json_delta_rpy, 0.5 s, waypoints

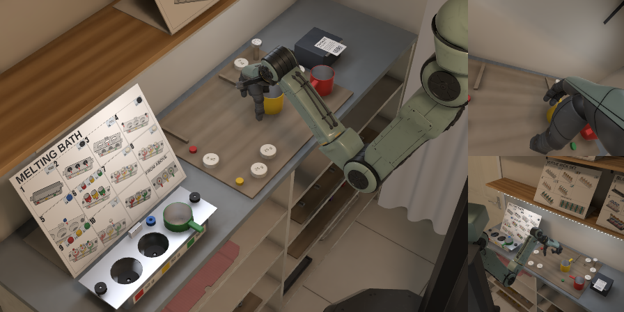R 486 -365 121, 1 1 -100, 33 -94 -1, 85, tips 20 4 149, 31 108 150, 8 108 150, -13 48 79. Base. Camera 479 1080 1422, 3 -69 -72, -100 -4 0

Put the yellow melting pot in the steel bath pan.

{"arm": {"position": {"x": -52.8, "y": -110.8, "z": 0.0}, "rotation": {"roll": -0.7, "pitch": 0.3, "yaw": -33.5}, "thumb": {"thumb_x": 0.2, "thumb_y": -0.1, "thumb_z": 0.0}, "index": {"index_x": -0.3, "index_y": 0.6, "index_z": -0.1}, "middle": {"middle_x": 0.0, "middle_y": -0.2, "middle_z": 0.0}, "ring": {"ring_x": 0.0, "ring_y": 0.2, "ring_z": -0.1}}}
